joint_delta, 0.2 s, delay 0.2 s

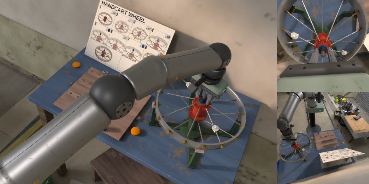R joints 21 62 -6 42 8 68 -11, 730 -290 191, 16 -4 -99, 25 97 0, 30. Torso joints 546. Camera 37 -334 916, 61 26 -75, 48 -87 9

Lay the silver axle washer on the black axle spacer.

R500496500491499513501500
